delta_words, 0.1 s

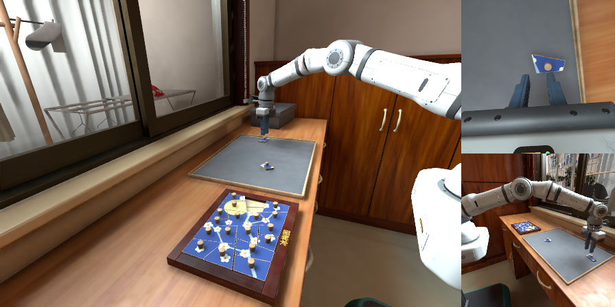R 157 307 1036, -2 100 0, 56 1 83, 25. Camera 369, -1 37 93, 100 3 0

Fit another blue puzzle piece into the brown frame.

R right 1 down 10 away 18 tipaway 0
